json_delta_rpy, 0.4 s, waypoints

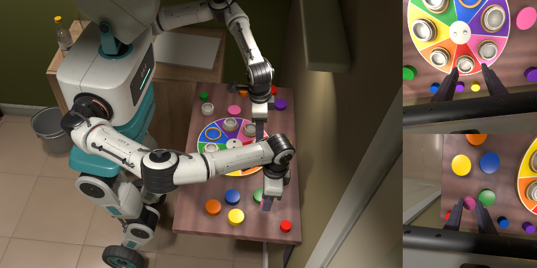R 581 -231 62, 0 0 -100, -12 99 0, 30. L 527 20 81, 12 1 -99, -12 99 0, 57. Base. Camera 527 -854 1094, -14 62 -77, 97 22 0

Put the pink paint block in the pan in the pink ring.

{"right": {"position": {"x": -27.2, "y": 94.4, "z": 21.4}, "rotation": {"roll": 0.0, "pitch": 0.1, "yaw": 0.0}, "grip": 0.18}, "left": {"position": {"x": -27.5, "y": 76.5, "z": 19.0}, "rotation": {"roll": -0.3, "pitch": 2.3, "yaw": 0.0}, "grip": 0.37}}
